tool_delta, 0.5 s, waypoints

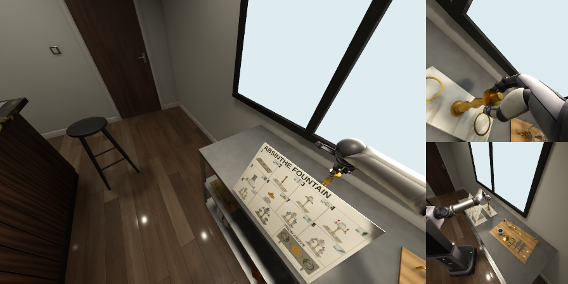R 509 482 361, -1 100 0, 94 1 34, 32, tips 11 17 104, 20 62 105, 6 61 104, -8 34 52. Base. Head 0 41. Camera 688, 0 65 76, 100 0 0

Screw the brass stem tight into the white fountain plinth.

R501501500499501616488t500502500i500499500m499498500r500500499 B500500500
